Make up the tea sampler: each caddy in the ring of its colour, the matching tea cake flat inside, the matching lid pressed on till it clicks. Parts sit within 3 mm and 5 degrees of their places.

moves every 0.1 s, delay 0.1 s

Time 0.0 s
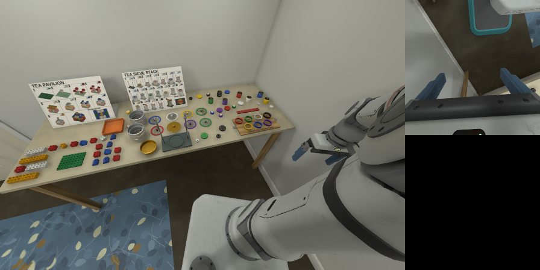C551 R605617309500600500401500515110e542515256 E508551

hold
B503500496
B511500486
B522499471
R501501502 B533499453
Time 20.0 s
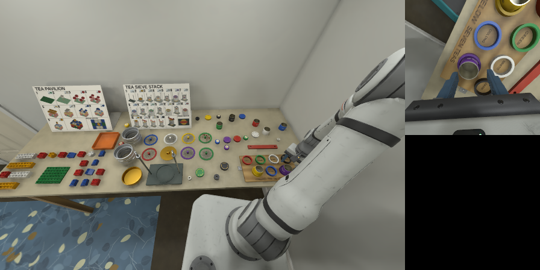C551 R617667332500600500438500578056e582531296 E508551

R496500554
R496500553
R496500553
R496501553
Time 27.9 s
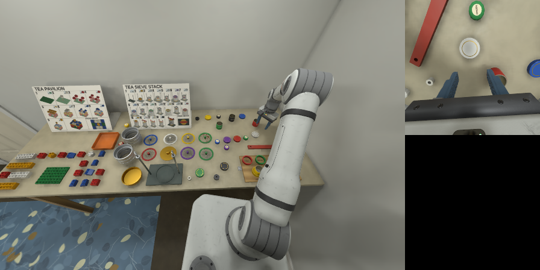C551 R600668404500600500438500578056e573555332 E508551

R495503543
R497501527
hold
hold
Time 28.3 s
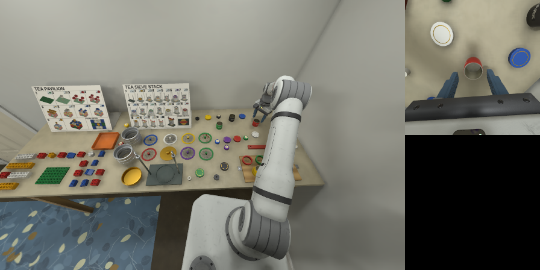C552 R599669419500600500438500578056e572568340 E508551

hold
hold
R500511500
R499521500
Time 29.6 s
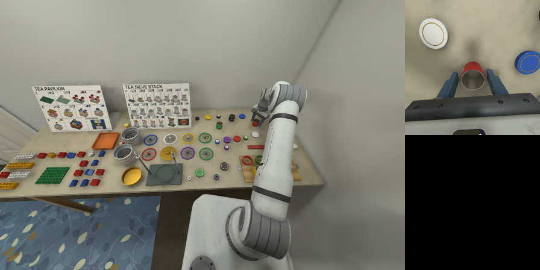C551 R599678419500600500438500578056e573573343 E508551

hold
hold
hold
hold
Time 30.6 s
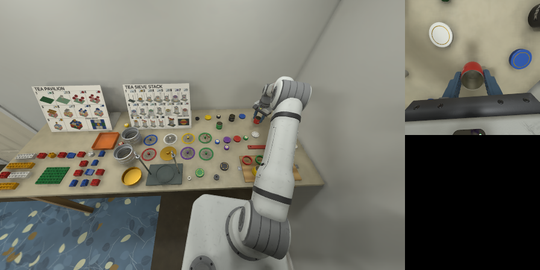C552 R598669417500600500438500578043e571566340 E508551

R481485454
R479492449
R479495449
R479497449
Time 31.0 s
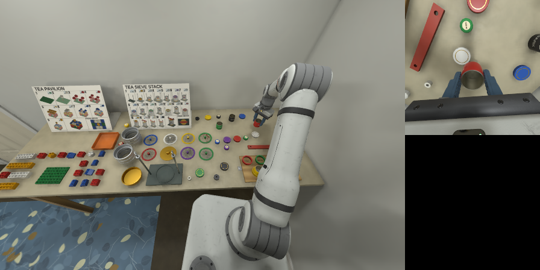C551 R591661400500600501438500578043e567549328 E508551

R479499449
R479499449
R479499449
R479499449
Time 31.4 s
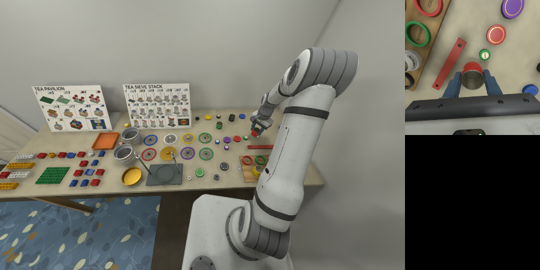C551 R582661380500600501438500578043e562537317 E508551

R478500449
R478500449
R479499450
R481499453
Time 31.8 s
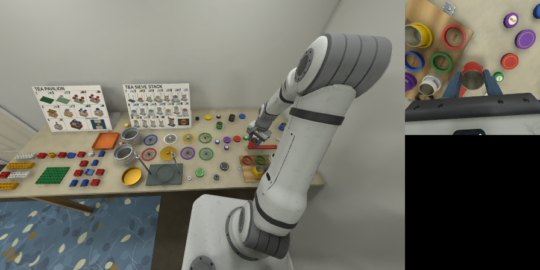C551 R574661360500600501438500578043e558528305 E508551

R484499459
R490500475
R496500490
hold
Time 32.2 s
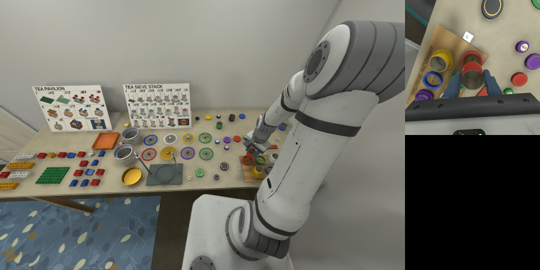C551 R568661344500600501438500578043e554523296 E508551

hold
hold
R499516500
R499530501
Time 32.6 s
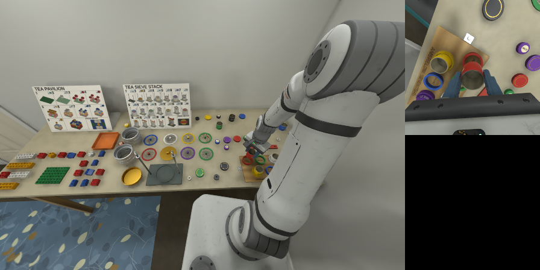C551 R567661344500600500438500578043e554523296 E508551

R499534500
R500524501
R500516499
R500512500
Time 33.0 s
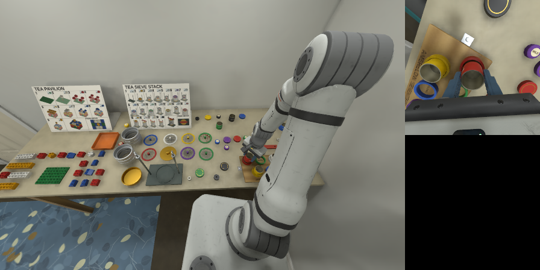C551 R567672344500600500438500578043e557529306 E508551

R500508500
R500504500500500500514
R500501500500500500513
hold
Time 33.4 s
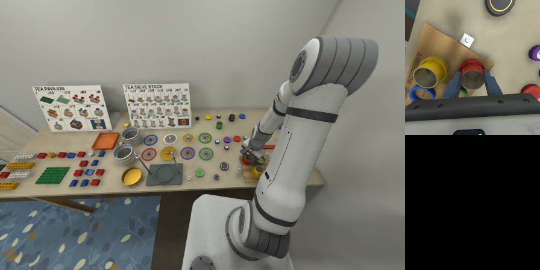C551 R567676344500600500438500578043e558531310 E508551

hold
hold
hold
R500485500
R499472503
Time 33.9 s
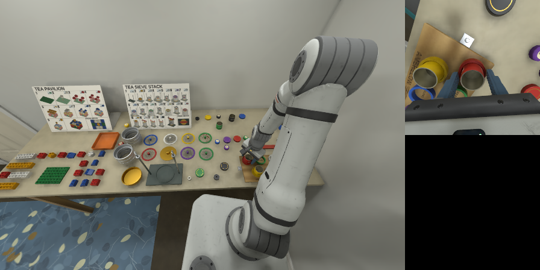C551 R567676344500600500438500578056e558531310 E508551

R491474519
R481489537500499500500
R475499550499498500500
R473500551500497500500
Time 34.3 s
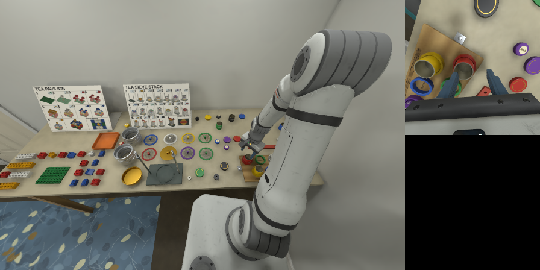C551 R564667351500600500438500578056e554528306 E508551

R474499550
R474500551501498500500
R474501552500498500500
R474501551500497500500
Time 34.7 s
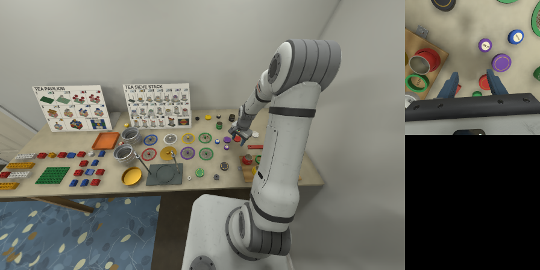C551 R553667371500600500435500576056e548534316 E508551

R474501550
R474501550501498501500
R474501551501498501500
R474502551501497500500
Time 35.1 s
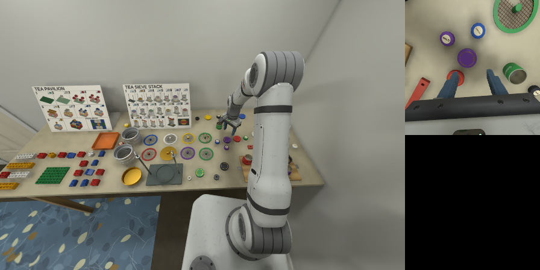C551 R543668391500600500433501574056e543543326 E508551

R476503547
R479503540500498500500
R488501525
R495500510
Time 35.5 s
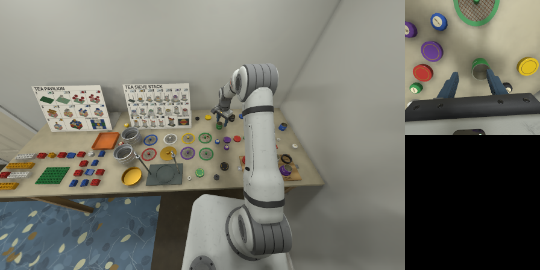C552 R533669410501600500431501572056e538554336 E508551

hold
hold
hold
R500511500
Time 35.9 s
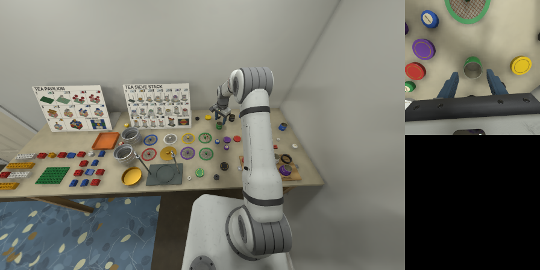C551 R532669413500600500430500572056e537556338 E508551

R499521499
R499525499
R499518500
R500510500
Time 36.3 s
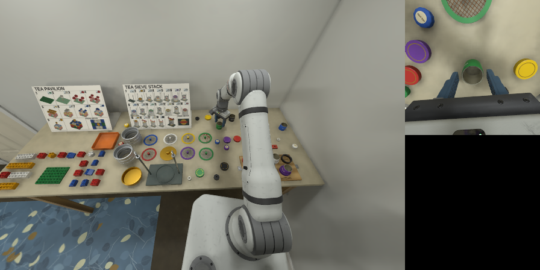C552 R531675412500600500430501572056e537559340 E508551

R500506500
hold
hold
R500499500500500500476
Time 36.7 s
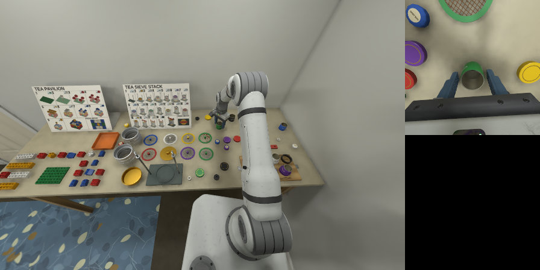C552 R531678413500600500430500572056e537561341 E508551

hold
hold
hold
hold
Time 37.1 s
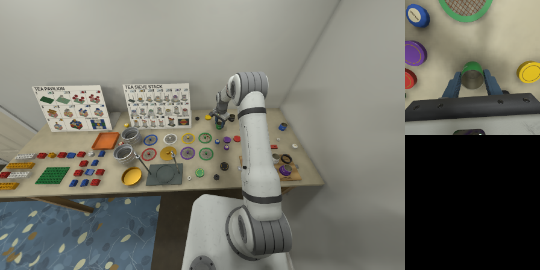C551 R531678413500600500430500572043e537561341 E508551

hold
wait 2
R500483499
R502467497
R510458488
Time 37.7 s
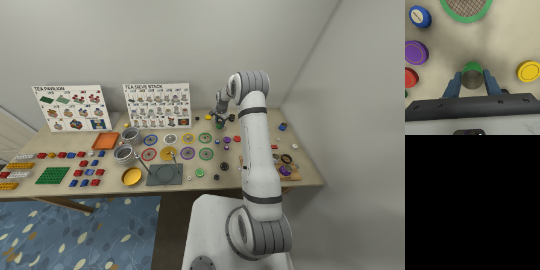C552 R531675412500600500430500572043e537560340 E508551

R519465476
R528476465
R534485458
R537492454
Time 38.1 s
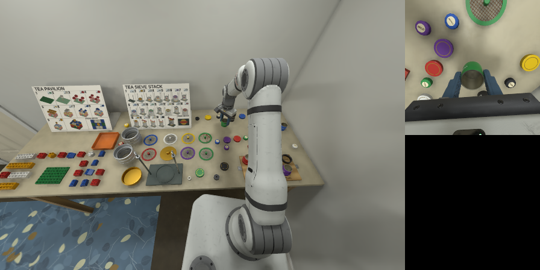C551 R540662402500600500430500572043e540547331 E508551

R537496454500500500500
R537498454
R537499454
R537499454
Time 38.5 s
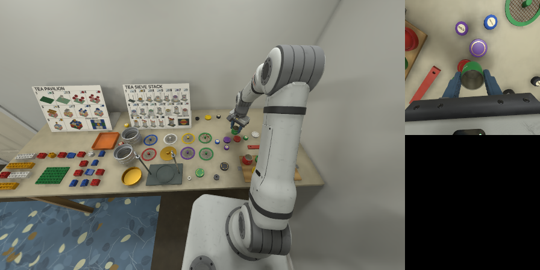C551 R555661384500600501430499572043e548537320 E508551

R537499454
R537499454
R537500454
R536500454
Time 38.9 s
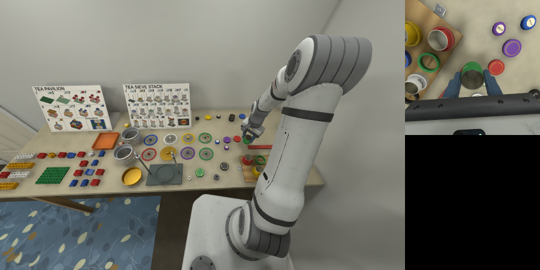C551 R569661366500600501430499572043e555531310 E508551

R536500455
R534500458
R530500463
R519500477
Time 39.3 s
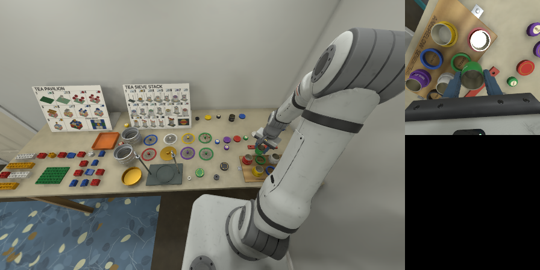C551 R583661348500600501430499572043e561526300 E508551

hold
hold
hold
R500499500
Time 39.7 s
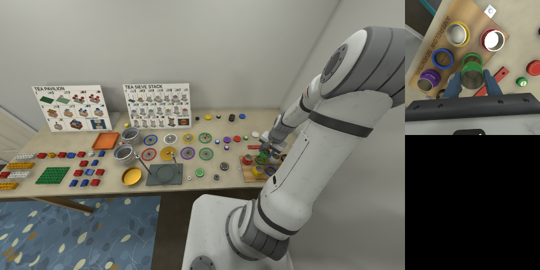C552 R587661344500600500430500572043e563525297 E508551

R500508500
R500523501
R501532501
R501528501
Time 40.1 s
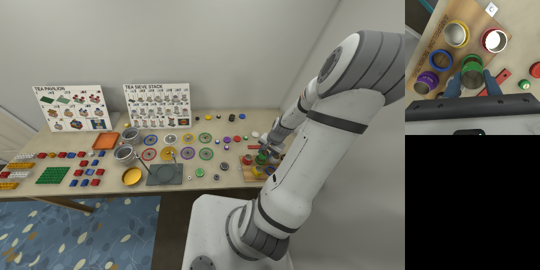C551 R587667344500600500430500572043e565527300 E508551

R500519500
R499514499
R500510499
R500506500
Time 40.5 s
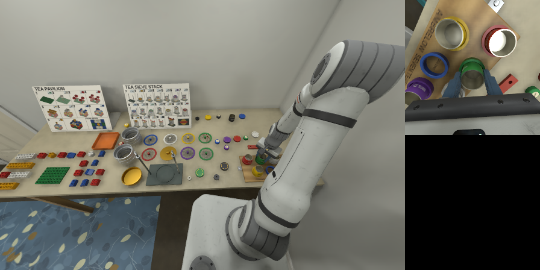C551 R587675344500600500430500572043e568532307 E508551

R500502500500500500514
R500501500500500500513
R500500500
hold
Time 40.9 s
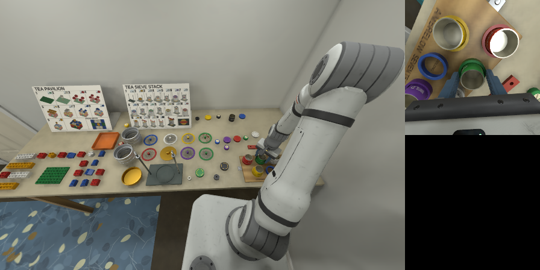C551 R587676344500600500430500572056e569533309 E508551

hold
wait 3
R500485500
R503472503
R514474516
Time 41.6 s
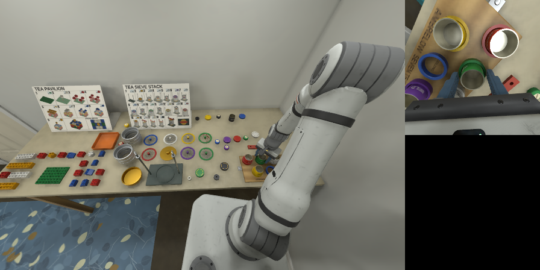C552 R587674344500600500430500572056e568532307 E508551

R527489530
R536499541
R538500542
R537499541
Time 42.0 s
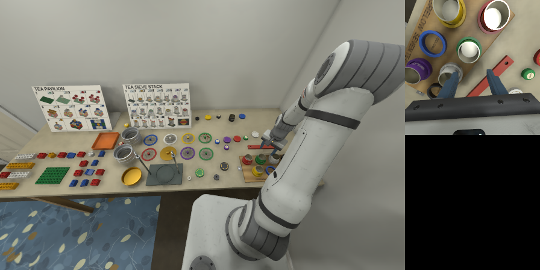C552 R595668354500600500430500572056e570533307 E508551

R537501541
R537501542
R537501542
R537500542
